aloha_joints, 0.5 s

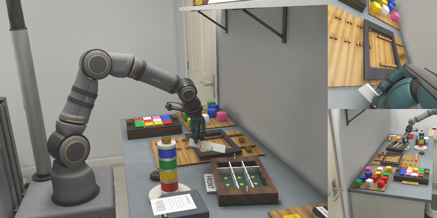R joints -29 19 -17 100 26 41 -49, 492 149 1025, -12 -17 -98, 69 69 -21, 0, tips 13 32 104, 18 44 105, 3 46 105. Torso joints 594. Base. Camera 221 -982 1493, 13 95 -28, 99 -16 -7
[-0.504, 0.337, -0.301, 1.752, 0.452, 0.721, -0.849, 0.00, 0.013, 0.032, 0.104, 0.018, 0.044, 0.105, 0.003, 0.046, 0.105, 0.594, 0.000, 0.000, 0.000]

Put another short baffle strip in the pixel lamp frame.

[-0.086, 0.623, -0.246, 1.357, 0.628, 1.126, -1.693, 0.00, 0.014, 0.039, 0.101, 0.017, 0.039, 0.103, 0.004, 0.044, 0.104, 0.594, 0.000, 0.000, 0.000]
